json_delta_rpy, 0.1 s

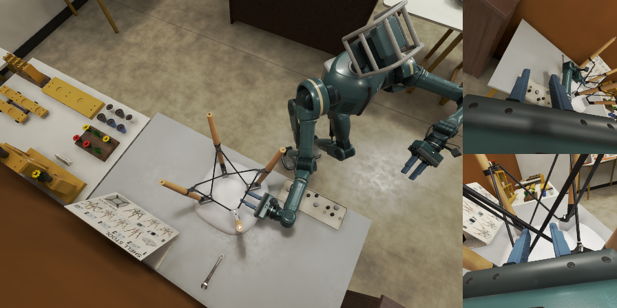R 338 -642 881, -75 -66 -9, -66 75 0, 34. L 504 -34 1054, 46 -80 -37, -67 -59 45, 34. Base. Camera 604 -728 2003, -40 8 -91, 32 95 -6

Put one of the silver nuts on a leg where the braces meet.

{"right": {"position": {"x": 9.8, "y": 10.0, "z": 2.9}, "rotation": {"roll": -0.3, "pitch": 0.4, "yaw": 0.0}}}
